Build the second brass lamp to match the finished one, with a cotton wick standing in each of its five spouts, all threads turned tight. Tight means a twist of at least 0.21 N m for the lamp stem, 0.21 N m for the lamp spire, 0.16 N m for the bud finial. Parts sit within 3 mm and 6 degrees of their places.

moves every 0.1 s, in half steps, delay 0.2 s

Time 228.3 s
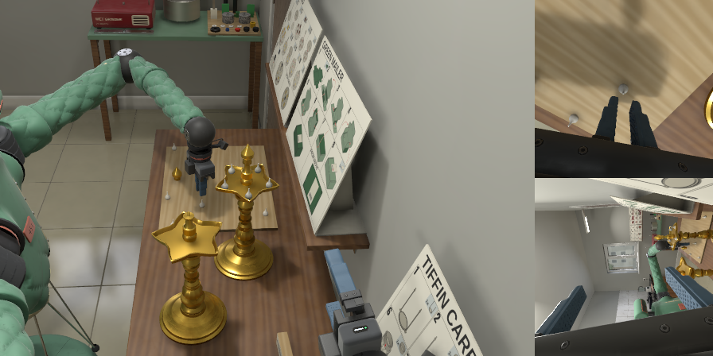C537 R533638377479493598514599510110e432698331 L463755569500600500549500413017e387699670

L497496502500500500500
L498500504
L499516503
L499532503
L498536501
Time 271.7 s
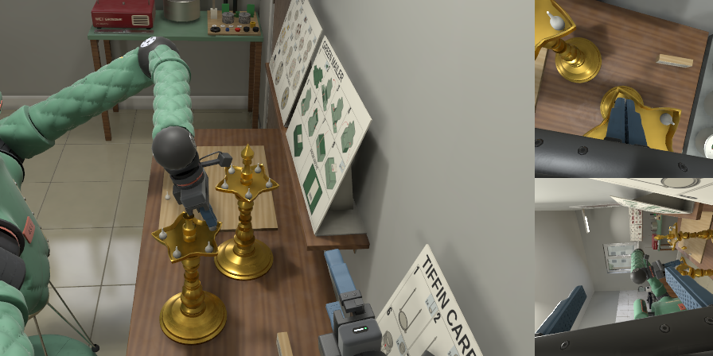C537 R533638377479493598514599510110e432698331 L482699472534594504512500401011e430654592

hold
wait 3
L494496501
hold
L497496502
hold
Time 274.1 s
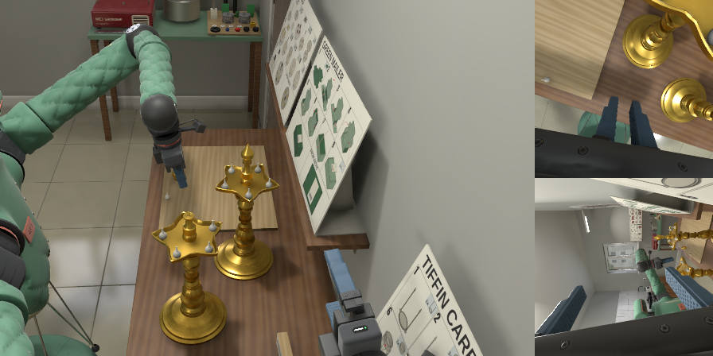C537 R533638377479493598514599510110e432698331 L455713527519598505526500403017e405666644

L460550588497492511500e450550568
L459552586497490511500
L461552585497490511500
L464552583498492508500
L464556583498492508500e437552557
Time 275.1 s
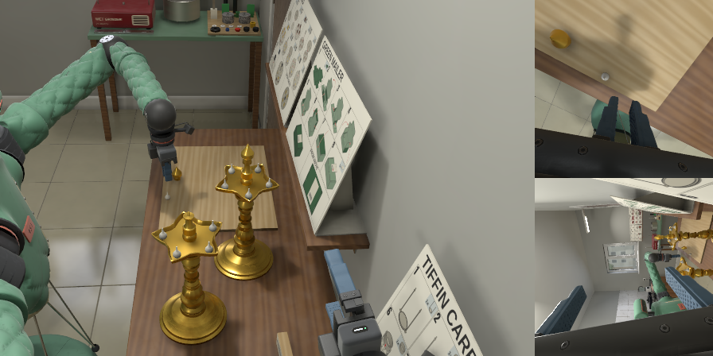C537 R533638377479493598514599510110e432698331 L436744571502600500540500409017e370692678

L491550524500498500500e487532510
L496528509
L498508504500500500500
hold
hold
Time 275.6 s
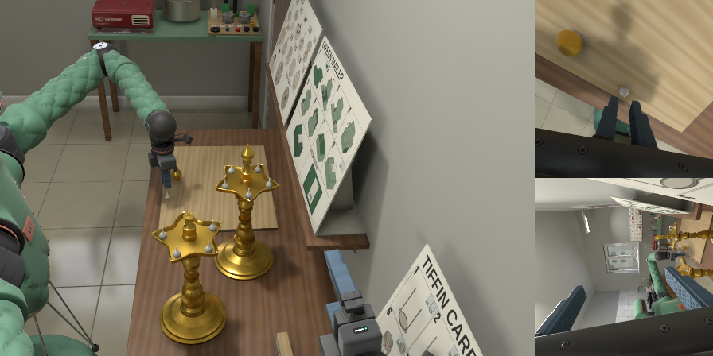C537 R533638377479493598514599510110e432698331 L434755577500600500542500409017e364699682

L498516501
L500534500
L498540501498498501500
L498532501
L498520501500500500500
L497506499
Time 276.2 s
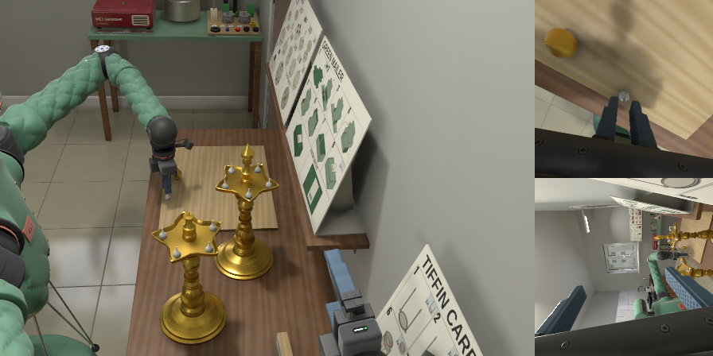C537 R533638377479493598514599510110e432698331 L434761577500600500542500409017e364703682

hold
L498498501500500500483
hold
hold
hold
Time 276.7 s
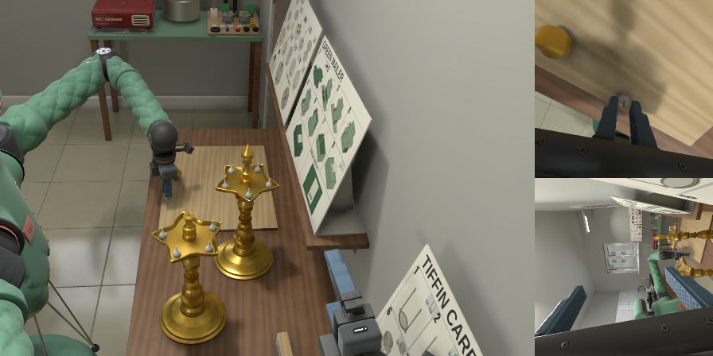C537 R533638377479493598514599510110e432698331 L434764577499600500542500409009e365704682

hold
hold
L498470492
L500442481e526468484
L508424463e544456476
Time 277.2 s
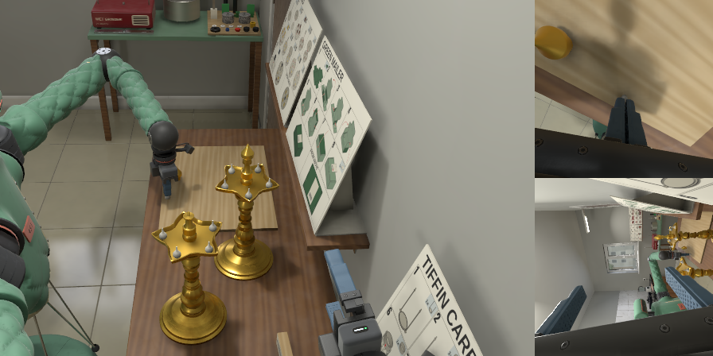C537 R533638377479493598514599510110e432698331 L434764577499600500542500409001e365703682

L514420447e561452465
L517420436e572452456
L519424432e572452453
L520424429e574452448
L520428429e572454445
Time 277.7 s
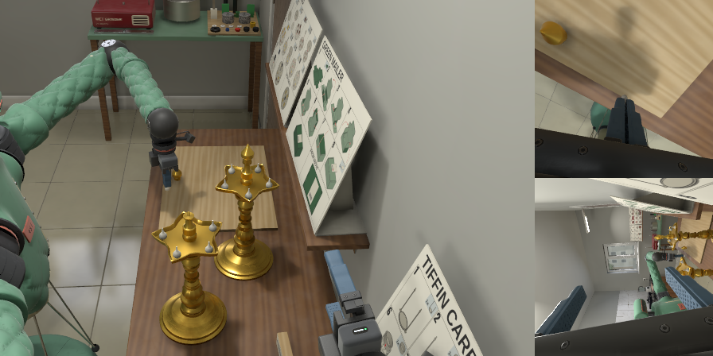C537 R533638377479493598514599510110e432698331 L437746566499600500542501409001e375693676

L521430426e571456443
L522430428e567454438
L521432426e565456434
L520434425e563458431
L518434421e561458427
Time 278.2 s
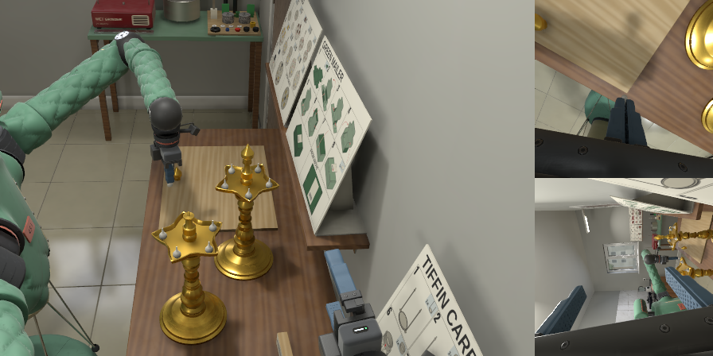C537 R533638377479493598514599510110e432698331 L444725544499600500542501409001e396676658

L519436423e555458429
L519438420e556460423
L519438420e554464420
L521440419e550464418
L523444418e547466415
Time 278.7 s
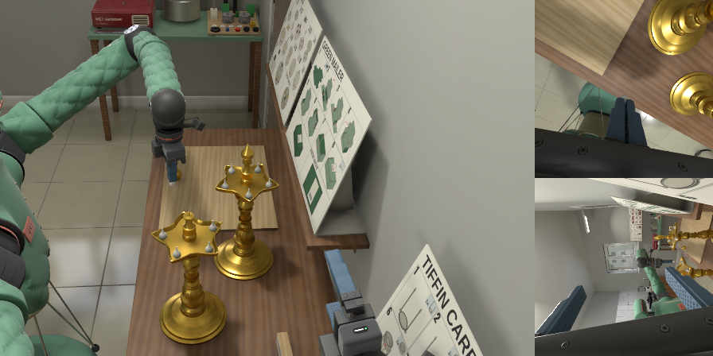C537 R533638377479493598514599510110e432698331 L450710525499600500542501409001e407665643

L524446417e546468411
L527448413e546472406
L528452415e544476407
L528460412e542480404
L528474412e541486402
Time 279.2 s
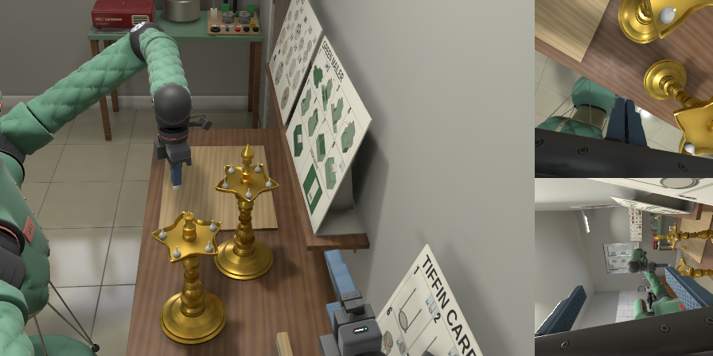C537 R533638377479493598514599510110e432698331 L458694499499600500542501409001e419653616

L525490414e540496405
L515512437e534508430
L506528464e526518458
L502520487
L497506499
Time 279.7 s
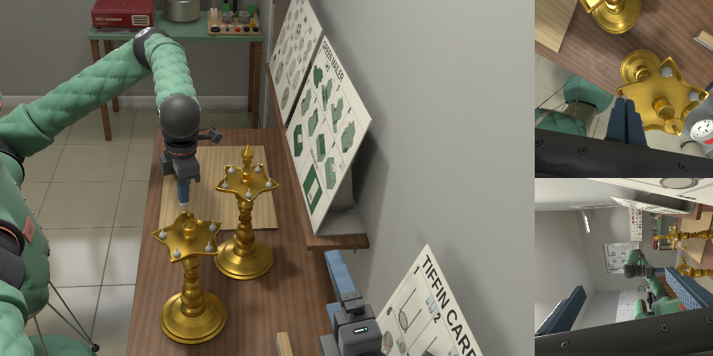C537 R533638377479493598514599510110e432698331 L465692478499600501542501409001e426651598

hold
hold
hold
hold
L498512501
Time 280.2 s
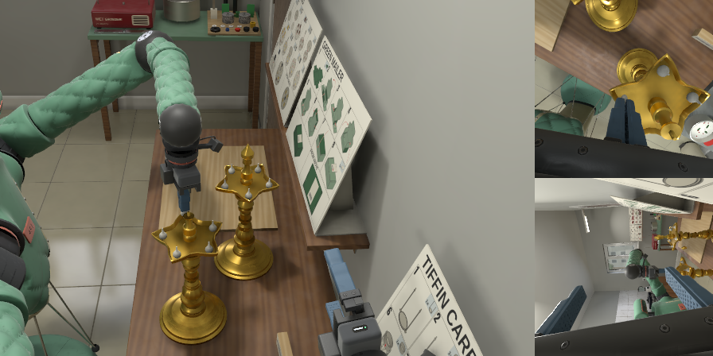C537 R533638377479493598514599510110e432698331 L465694478499600500542500409001e427652598

L499526503
L499526503
L497514502
L496506500
hold
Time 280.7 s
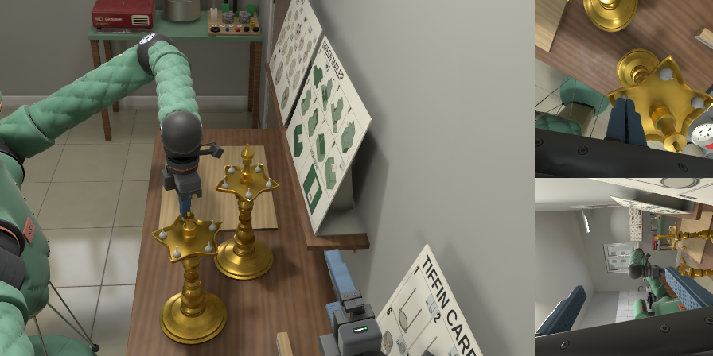C537 R533638377479493598514599510110e432698331 L465699478499600500542500409001e428655599

hold
hold
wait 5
L498498501500500500513
hold
hold
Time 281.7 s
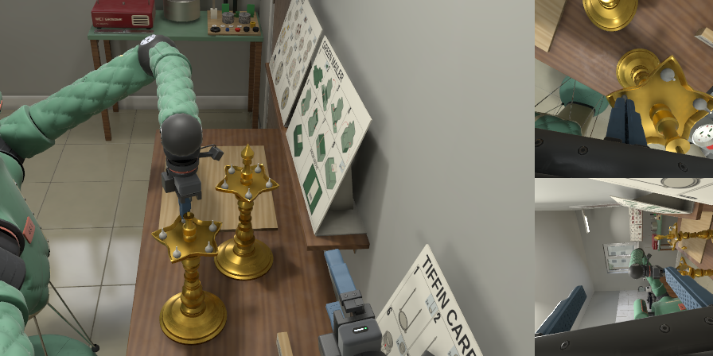C537 R533638377479493598514599510110e432698331 L465699478499600500542500409001e428655598

L497498502
hold
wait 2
L494476518500498500500e496492500
L489458540500494500500
L479466576499478498500
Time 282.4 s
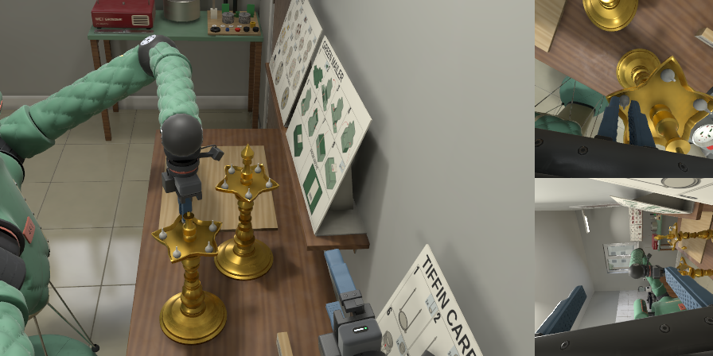C537 R533638377479493598514599510110e432698331 L465699478499600500542501409014e427654600

L472488608499458498503e454492586
L470510624500438500500e442490597
L469524622500426500508e437492592
L470530612501422502500e438494582
L474530603501420502505e437492574
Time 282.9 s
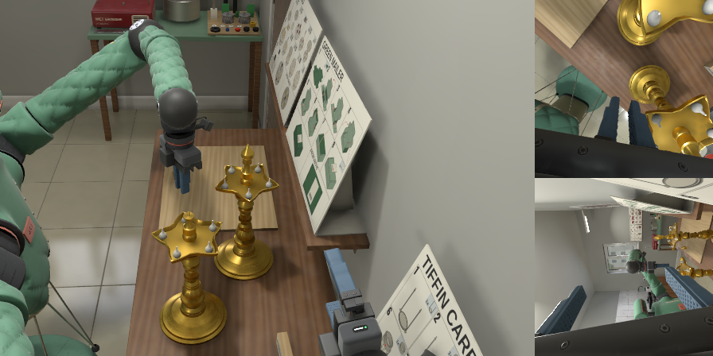C537 R533638378479494598514599510110e432698331 L460696503500600500572500430022e412650624

L477530593500422500500e443496563
L478530591502420499505e442496559
L477532589500418500500e442494552
L479530585500420500505e444494546
L481530580500422500500e447498540
